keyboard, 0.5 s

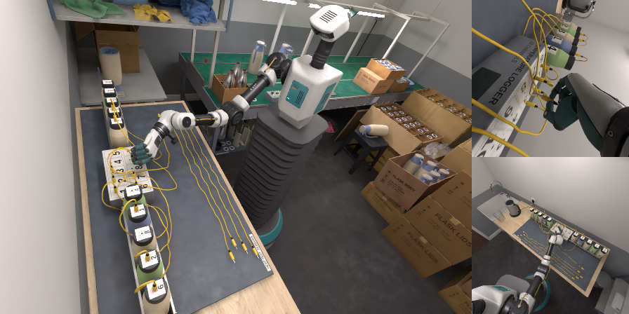R -259 709 646, -85 38 -36, 39 0 -92, 0, tips 18 37 106, 18 58 107, 7 45 62, -10 43 56, -22 42 51. Base. Camera 870, 15 68 71, 98 -21 0

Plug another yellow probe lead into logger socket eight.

> a7 f23 s1 j5
